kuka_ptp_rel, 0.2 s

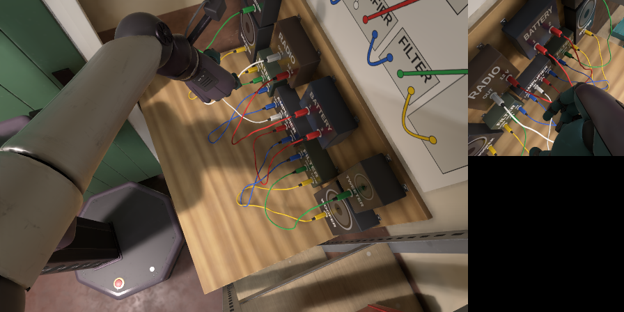R joints 52 47 85 116 95 -51 -22, 546 105 361, 40 63 -67, 38 -78 -50, 24, tips 15 20 124, 15 74 125, 7 43 74, -10 40 66, -21 39 60. Torso joints 839. Base. Camera 404 -234 892, 15 27 -95, 92 -38 4

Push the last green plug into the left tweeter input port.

PTP_REL {A1 1.00, A2 0.00, A3 0.36, A4 0.25, A5 0.21, A6 0.33, A7 -0.69}
GRIP(24.1)
